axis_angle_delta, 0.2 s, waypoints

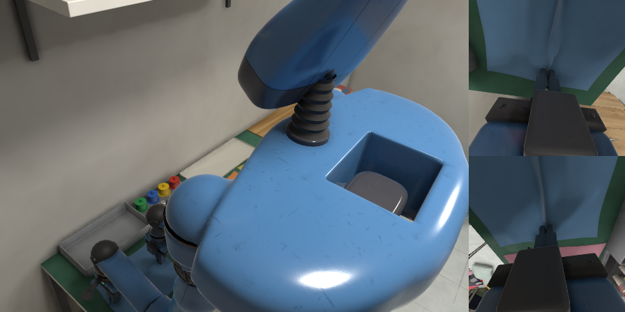R 464 -3 14, 1 0 -100, 100 0 1, 3. L 466 197 14, 0 0 -100, -100 0 0, 7. Base. Camera -189 536 1113, 46 -66 -60, -79 -61 7

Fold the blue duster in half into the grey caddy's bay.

right position: -0.1 0.0 0.2; rotation: -0.38 0.93 -0.04 0.5; gripper: 0.5
left position: 0.1 0.1 0.2; rotation: -0.30 0.90 -0.32 0.2; gripper: 0.8
base: 0.0 0.0 0.0
